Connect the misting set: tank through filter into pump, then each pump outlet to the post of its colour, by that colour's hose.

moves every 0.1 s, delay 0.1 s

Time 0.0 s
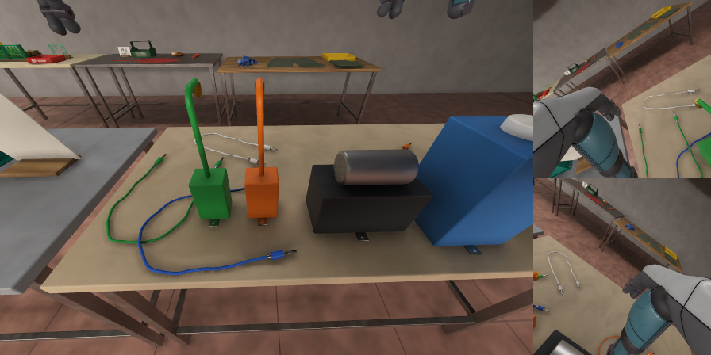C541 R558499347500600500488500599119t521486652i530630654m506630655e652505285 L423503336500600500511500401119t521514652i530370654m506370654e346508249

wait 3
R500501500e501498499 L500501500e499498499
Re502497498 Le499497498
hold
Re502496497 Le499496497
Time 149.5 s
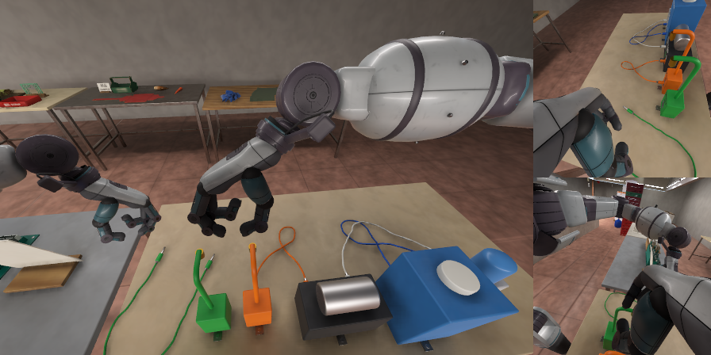C541 R489574299501592462400500497010t524537634i526580635m509555593e628526325 L415614323495590456431465437013t524465633i526418635m509446593e334542239

L497520504502481498500e498503485
L496520505502481499500
L496519506502481499500
L496521505502481499500
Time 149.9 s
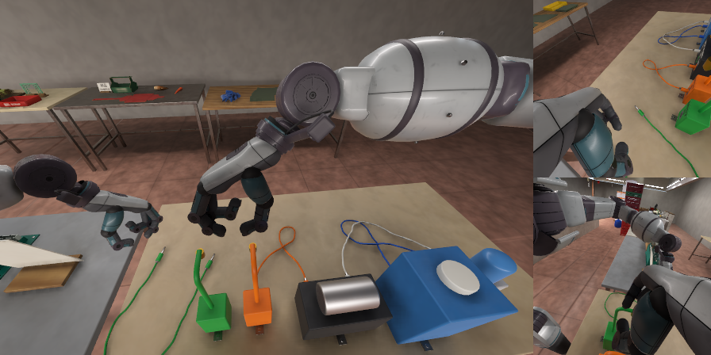C541 R489574299501592462400500497010t524537634i526580635m509555593e628526325 L415623325509591459451468419013t524465633i526418635m509446593e333544234

L495520505502480500500
L495520505502480500500
L496520505502481500500
L496521504502481500500
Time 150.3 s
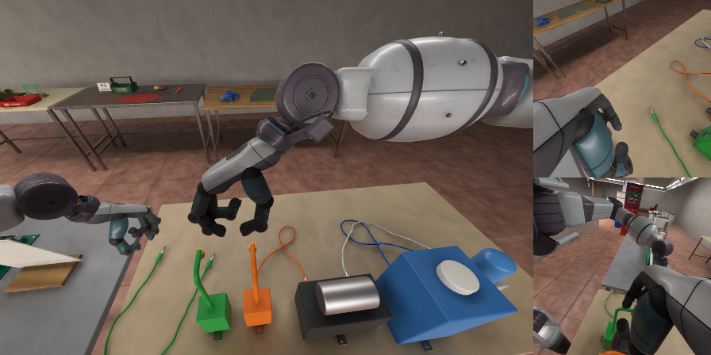C541 R489575299501592462400500497010t524537634i526580635m509555593e628526325 L413632328522591465476470408013t524465633i526418635m509446593e332546229

R500500500 L496520504503481500500
L496520504503481500500
L496520505502480500500
L497520505502480500500
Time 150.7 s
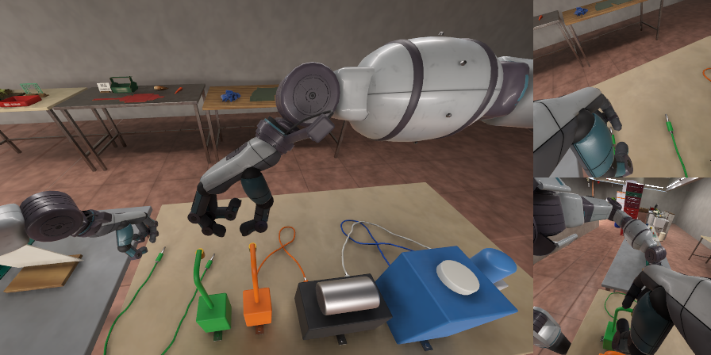C541 R489575299501592462400500497010t524537634i526580635m509555593e628526325 L412640330531592475503473404013t524465633i526418635m509446593e332548227

L497520505502481501500
L497520504502481501500
L497521504502481501500e501503511
L497521504502480501500
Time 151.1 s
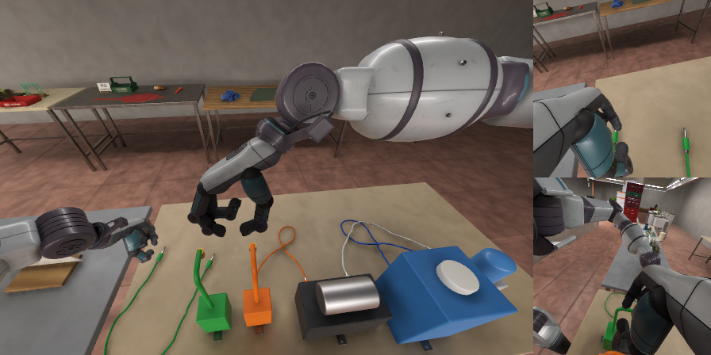C541 R489575299501592462400500497010t524537634i526580635m509555593e628526325 L411649333536592487531475408013t524465633i526418635m509446593e332550229

L497519505502480501500
L497519505502481501500
L497520505502481501500
L497520504502480502500
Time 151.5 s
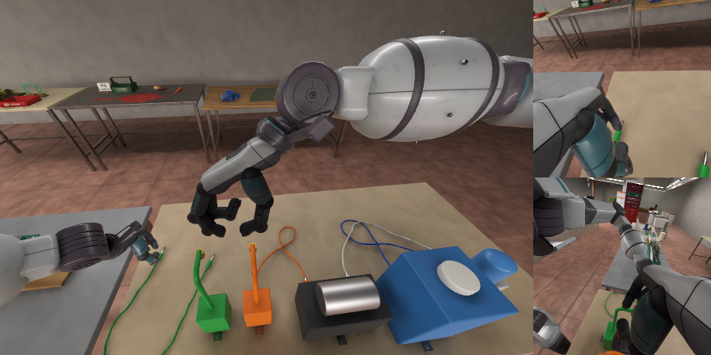C541 R489574299501592462400500497010t524537634i526580635m509555593e628526325 L410658335538593500556478420013t524465633i526418635m509446593e333553235

L497516502502480502500
L496512500503481502500
L495507497504482502500
L494503494505481502500e503506509
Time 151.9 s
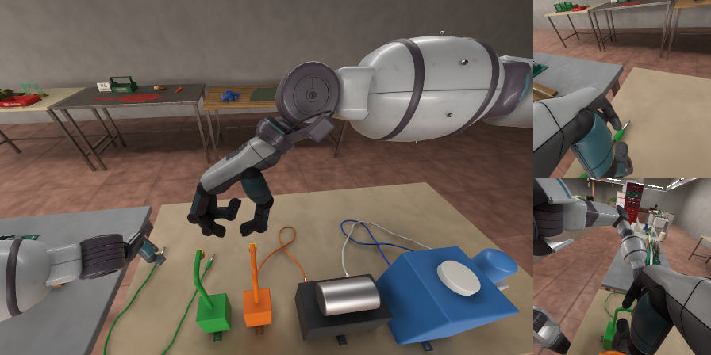C541 R489574299501592462400500497010t524537634i526580635m509555593e628526325 L408665336534593514577481439013t524465633i526418635m509446593e335557241

L494500493506481503500
L494499493506482504500
L493500493505482504500
L494500493505482504500
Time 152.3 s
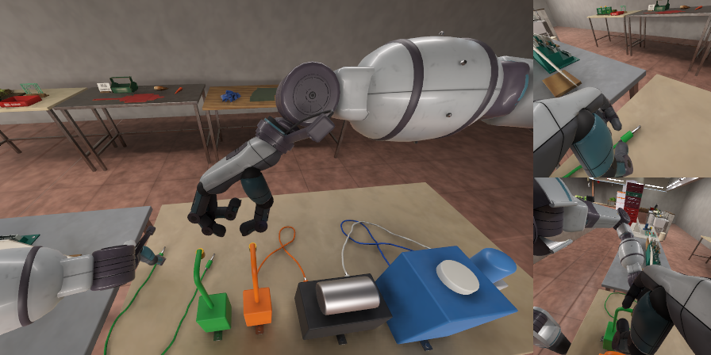C541 R489574299501592462400500497010t524537634i526580635m509555593e628526325 L405665335524592530592488462013t524465633i526418635m509446593e336561245

L494500493505482505500
L494501494504482505500
L495504495503484504500
L496509496502487504500e508518514
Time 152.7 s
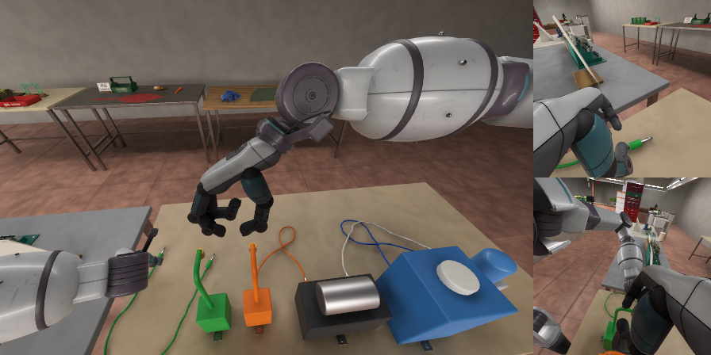C541 R489574299501592462400500497010t524537634i526580635m509555593e628526325 L402665332509590542599496487013t524465633i526418635m509446593e338566251

L498513497501491503500e507518510
L498514498501495502500e505515505
L499508500e503509502
hold
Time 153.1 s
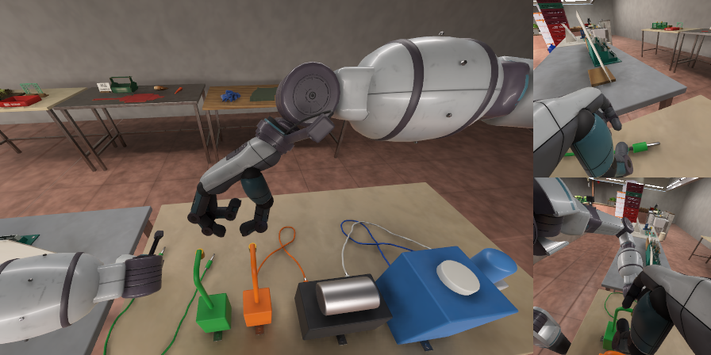C541 R489574299501592462400500497010t524537634i526580635m509555593e628526325 L400669331499589545600500501013t524465633i526418635m509446593e341573255

hold
hold
L502504507e503507502
L505507515500501500500e506514505
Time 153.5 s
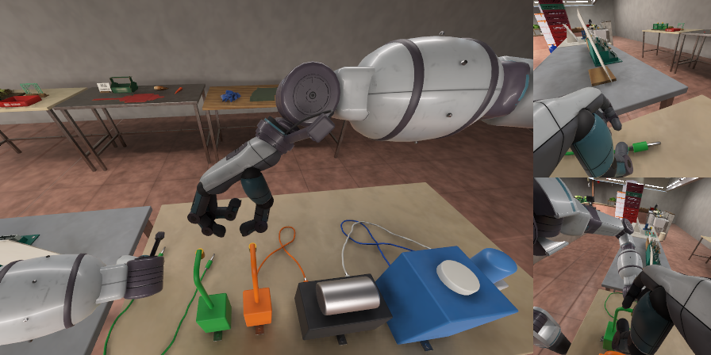C541 R489574299501592462400500497010t524537634i526580635m509555593e628526325 L400670331499589545600500502013t524465633i526418635m509446593e341574255

L506511518e508515509
L506514517499501500500e508516509
L504513511e506515503
L501512503t500498500i500502500e503512498
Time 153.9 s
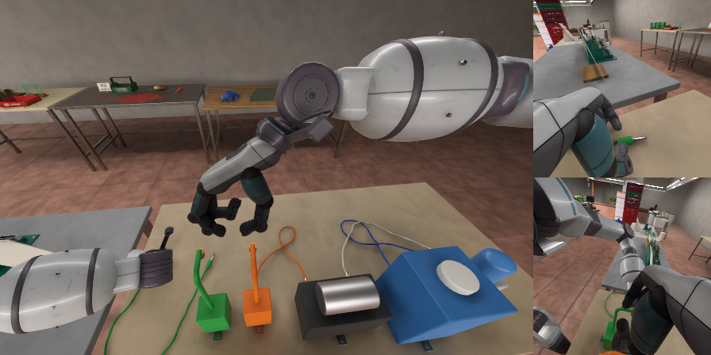C541 R489574299501592462400500497010t524537634i526580635m509555593e628526325 L403675339500590544600500500013t524465633i526418635m509446593e344580258

L499507500t500495500i500505500e501508495
L500505499e501507495
Li500505500e500504497
Li501505500
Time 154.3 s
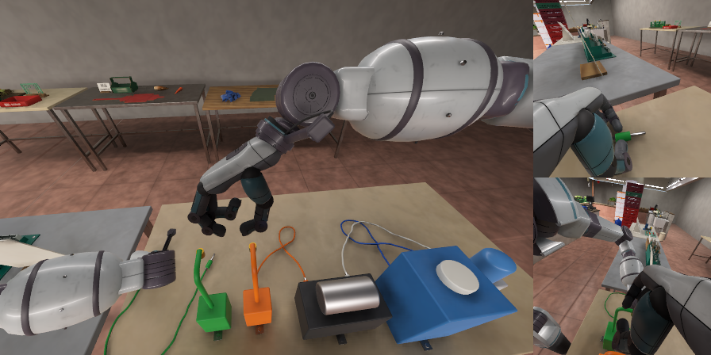C541 R489574299501592462400500497010t524537634i526580635m509555593e628526325 L403678339500589545600500500006t524461633i526423635m509446593e345584257

Li501505500
Lt500498501i501505500
Lt500501500i500502499
Lt501495498i501506497m500500497
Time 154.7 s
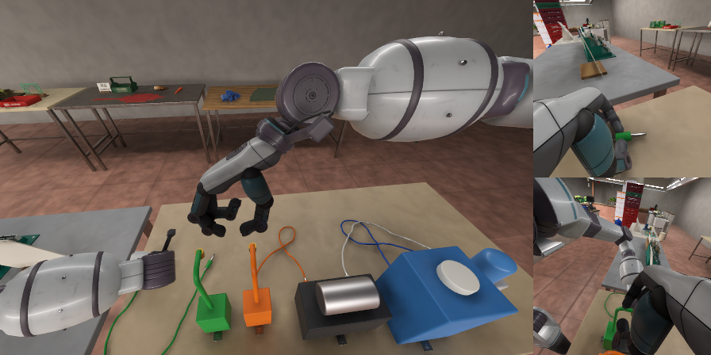C541 R489574299501592462400500497010t524537634i526580635m509555593e628526325 L403678339500589545600500500003t524460633i527428636m509446593e345584257

Lt501490495i502510494m500501496
Lt501488495i502511494
L500499501t500490496i501509496m500500496
L501493501500501500500t500495499i500504499m500500496
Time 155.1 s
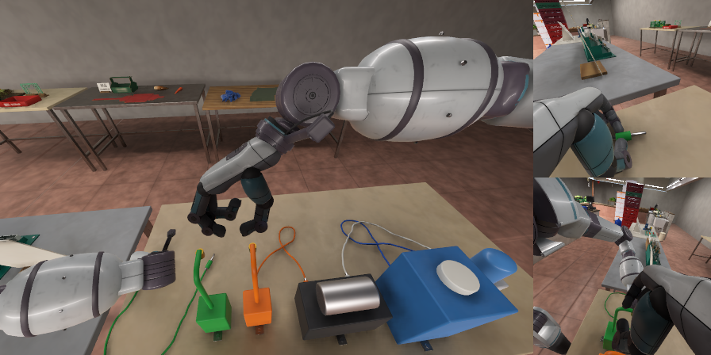C541 R489574299501592462400500497010t524537634i526580635m509555593e628526325 L403678339500589545600500500001t525459632i527429634m509447589e345584257

L504487502500502500500t500497499i500503499m500500496
L512484507500505500500m500500496
L522486513500509500500m500500496
L533490520500514500500i501503499m500500496e507500517
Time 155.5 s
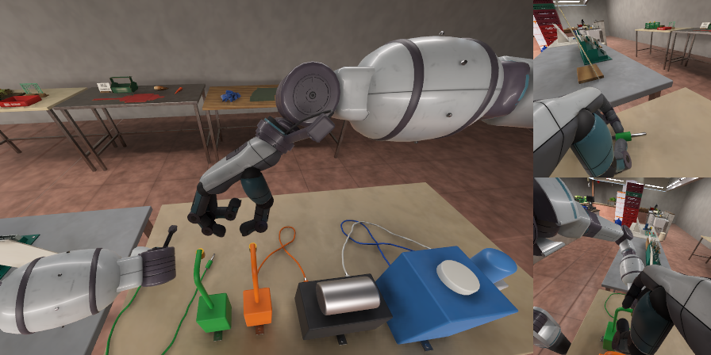C541 R489574299501592462400500497010t524537634i526580635m509555593e628526325 L406673341502590545600500495002t524459633i527429635m509446584e345583257

L541493525501518500500m500499497e510501522
L544495528501519500500e511502524
L545497527500520500500e512503524
L545496527500520500500t501495499i500504498m500499499e512502523
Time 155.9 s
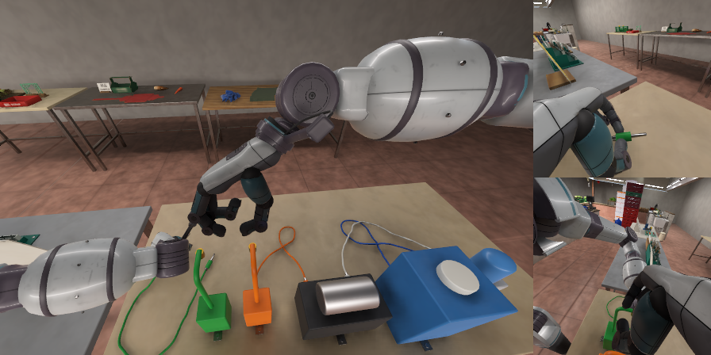C541 R489575299501592462400500497010t524537634i526580635m509555593e628526325 L424670352513589543595501469002t524459633i527428636m509445580e349584266

L544495527500520499500t501495498e513501523
L545496527500520499500t501494498i501505497m500499499e513500523
L545496528500520499500i501506497e514499524
L545496529501520499500t501493497m500500499e515497524
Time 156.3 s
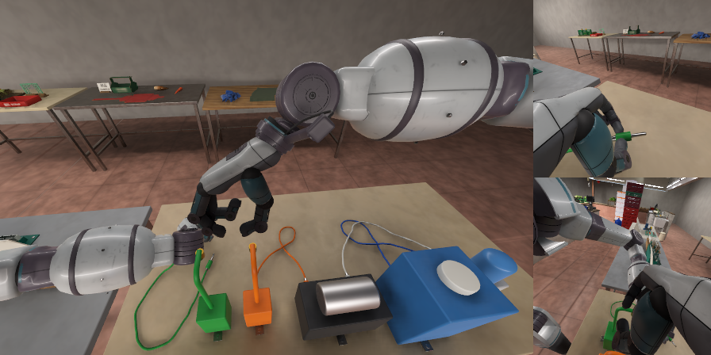C541 R489574299501592462400500497010t524537634i526580635m509555593e628526325 L445668363525590537582501442002t524459633i527429635m509444579e355585277

L545496528500520499500i501507497e516497525
L545496528500520499500e517496525
L545496528500519499500e519495525
L545495529500519499500e520494526
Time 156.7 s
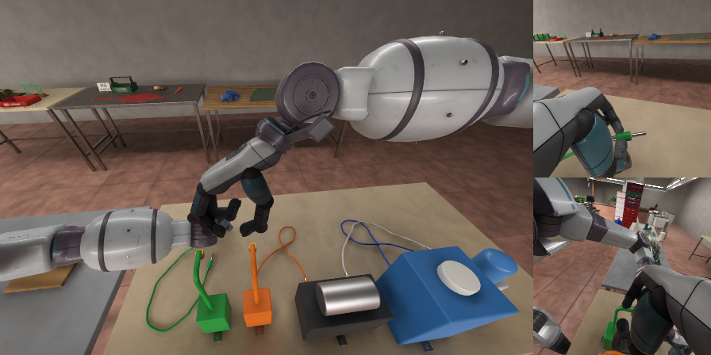C541 R489574299501592462400500497010t524537634i526580635m509555593e628526325 L465667375535590528561501421002t524459633i527429635m509444579e362583288

L546496528500520499500e522493527
L546497528500520499500e523493527
L546495529501520499500e525490528
L547496526500520499500e528490529
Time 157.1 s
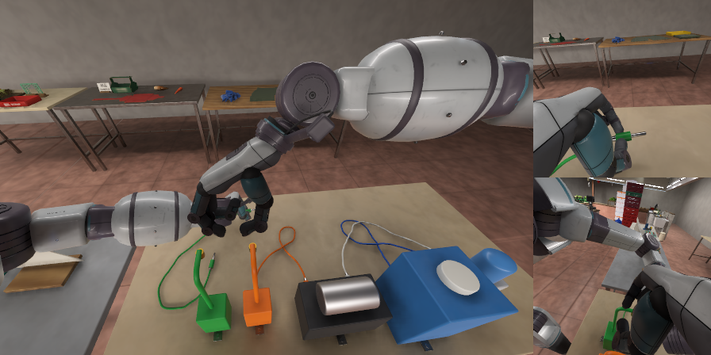C541 R489574299501592462400500497010t524537634i526580635m509555593e628526325 L485665387541590516536500407002t524459633i527429635m509444579e372581300

L548498523500520499500e531490529
L549497522500519499500e534487529
L550498521500519499500e538485530
L552499519500520499500e543482530
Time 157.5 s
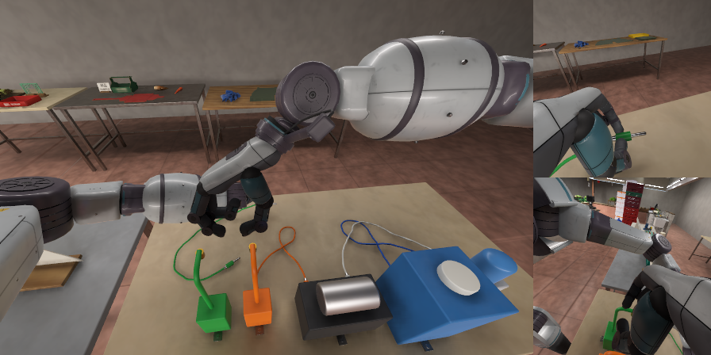C541 R489574299501592462400500497010t524537634i526580635m509555593e628526325 L506664396545589503507500400002t524459633i527429635m509444579e386575313

L552500518500520499500e548477531
L551498515500519499500e552471530
L549499508500519500500e556466529
L546498498500519500500e552467523
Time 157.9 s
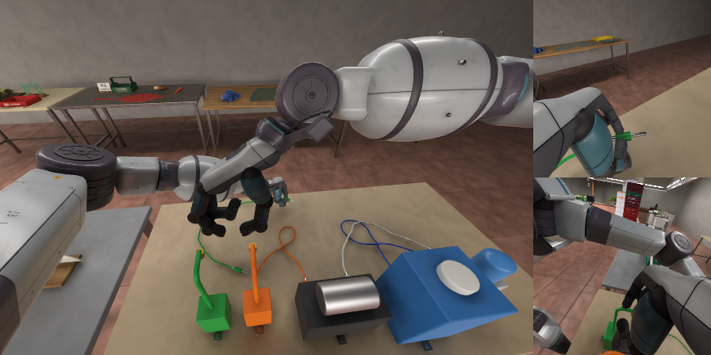C541 R489574299501592462400500497010t524537634i526580635m509555593e628526325 L528664402544589489477500403002t524459633i527429635m509444579e407565327

L542498487500519499500e548469517
L536499478500517499500e539476511
L531497475500515500500e521494504
L526499470500515500500t501493498i501506498e497523497
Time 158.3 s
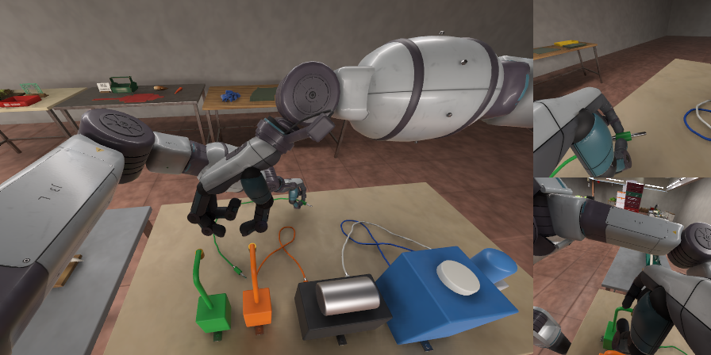C541 R489574299501592462400500497010t524537634i526580635m509555593e627526325 L545663395540589479452500412002t524459633i527429635m509444579e427552335

L519499463501516498500t501494498i501505498e480541492
L507499458501516497500t501495498i501504498e472537489
L495496455501515495500i501505498e466527486
L489497452501515495500t501494497i501506497e463526484
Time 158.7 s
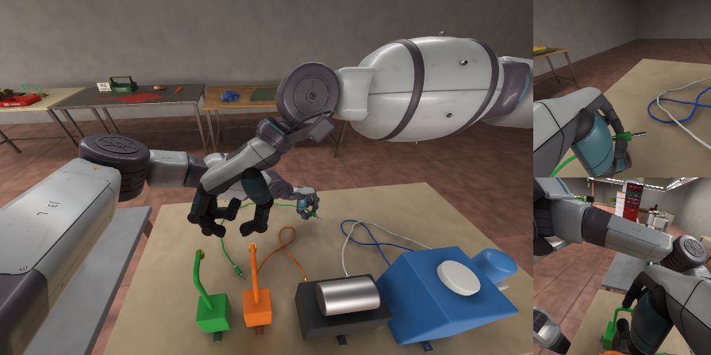C541 R489574299501592462400500497010t524537634i526580635m509555593e628526325 L551663379536589471434503425002t525459633i527428636m509444579e423564332

L489501452500516497500t501493497i501507497e468530483
L493504454499517499500e478531485
L498505458498518502500e491526490
L502507459498519503500e501520495
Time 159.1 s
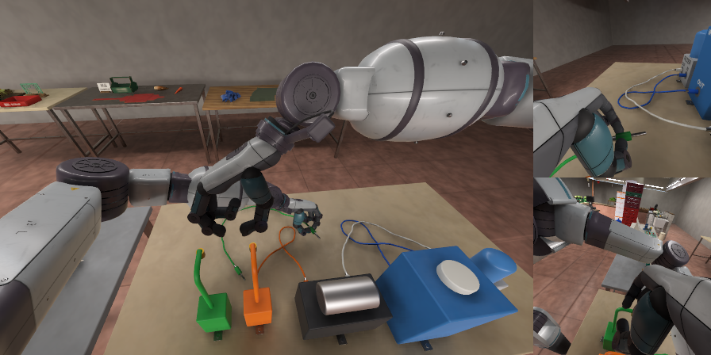C541 R489574299501592462400500497010t524537634i526580635m509555593e628526325 L548663359531588464418506443002t525459633i527429636m509444579e411573327

L505506459499520503500e507514499
L506504458499519503500
L505504459499515503500
L504505464500511502500
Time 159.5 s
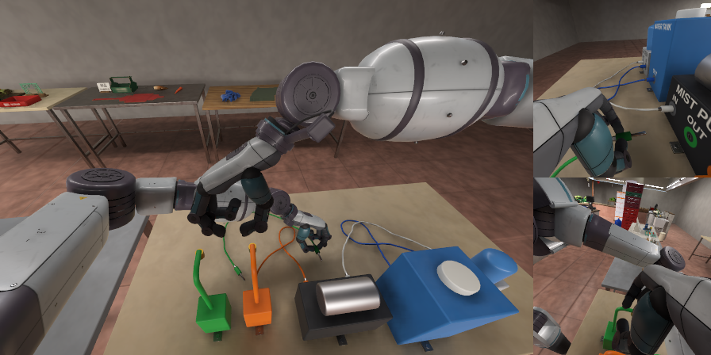C541 R489574299501592462400500497010t524537634i526580635m509555593e628526325 L549666340516589456406501467002t525459633i527429636m509444579e412580325

L504508471500507501500t501494498i501506497e505502501
L503507481500504500500t501496499i501504498
L501503491t501497499i501503499m500500501
Lm500500502
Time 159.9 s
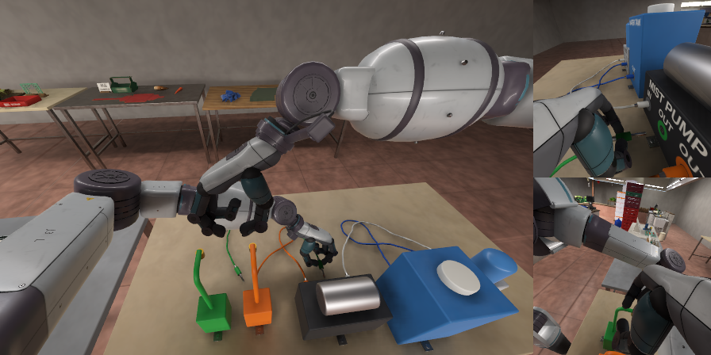C541 R489574299501592462400500497010t524537634i526580635m509555593e628526325 L550668329511589456403500476002t525459633i527429636m509444579e414581326

hold
Lm500500502
hold
hold
L501499495
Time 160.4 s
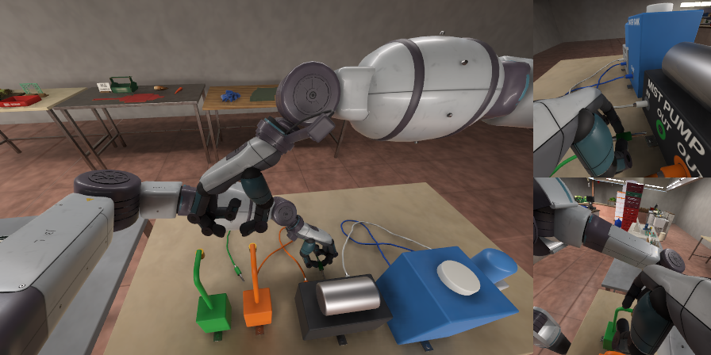C541 R489574299501592462400500497010t524537634i526580635m509555593e628526325 L550668329511589456403500476002t525459633i527428636m509444581e414581326

L502498489501499501500
L502498485
L503498484501499500500
L502500486e501492502
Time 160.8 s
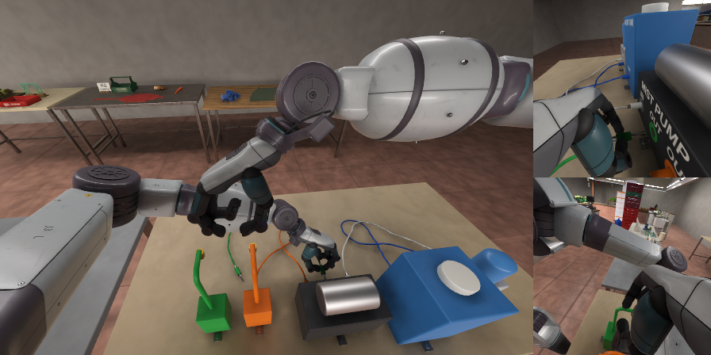C541 R489574299501592462400500497010t524537634i526580635m509555593e628526325 L551668324511589457403499475002t525459633i527428636m509444581e414579327

L502499490
L501500494
L500501497
hold
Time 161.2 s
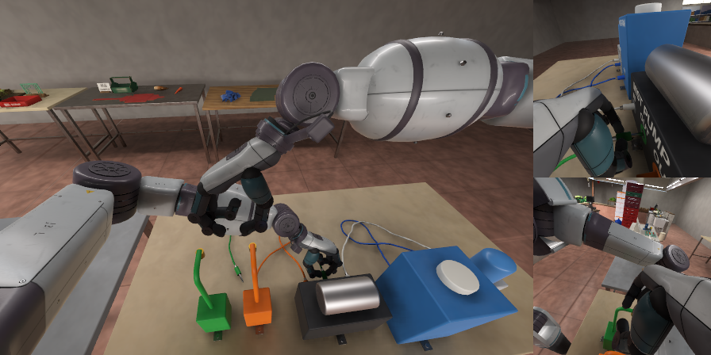C541 R489575299501592462400500497010t524537634i526580635m509555593e628526325 L551668321511590457403500475002t525459633i527428636m509444581e415576328

hold
hold
L501500497t500495498i500505497m500501501
L501499494t501492497i501508496
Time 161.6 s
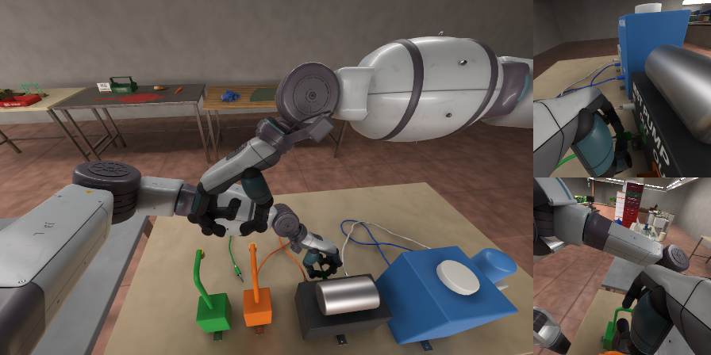C541 R489574299501592462400500497010t524537634i526580635m509555593e628526325 L551668321511590457403500475002t525459633i527428636m509444581e415577327

L501499494t501488495i502511494m500500499
L501500494t502487494i502512493
L501501493t503484493i503514492m500499498
L500500492t504482491i503516491m500500498
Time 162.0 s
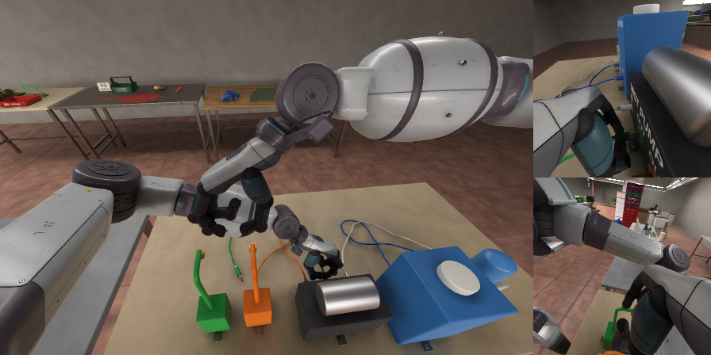C541 R489575299501592462400500497010t524537634i526580635m509555593e628526325 L552668319511590457403500475001t523458633i527429635m509445581e415576327

L499500490t505480490i504518490
L499500490t504478488i502520488m500500499
L500499490t506476486i501523485
L502499490
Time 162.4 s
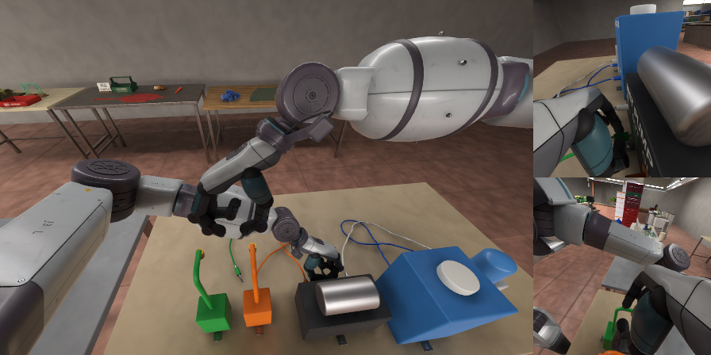C541 R489575299501592462400500497010t524537634i526580635m509555593e628526325 L551667316511590457403500474000t521457633i527429635m509445579e415575328

L503500489i505522486
L504501487e506495504
L504502485t506477487i505523485e506496503
L503503484
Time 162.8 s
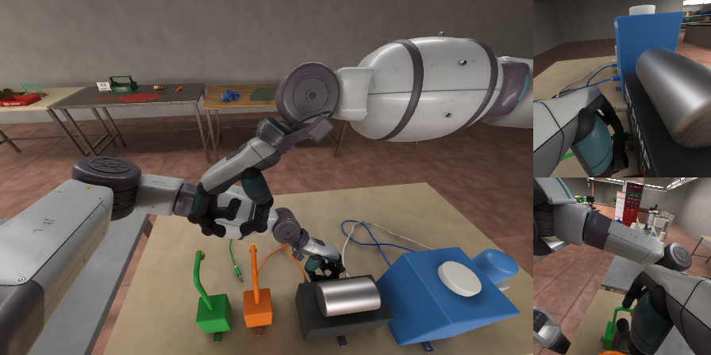C541 R489575299501592461400500497010t524537634i526580635m509555593e628526324 L552667314511589457403500475000t521457632i527429635m509444579e416574327

L501502486
L501501487
hold
L501501489
